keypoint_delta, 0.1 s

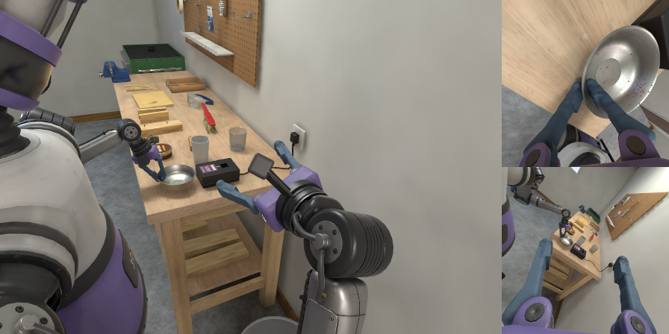R 15 257 410, -46 13 88, 79 -40 47, 100. L -315 633 936, 37 93 5, 93 -37 1, 4. Camera 1550, 2 52 85, 100 -4 0

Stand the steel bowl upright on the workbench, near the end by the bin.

R500500500 L500501500496502501504499501
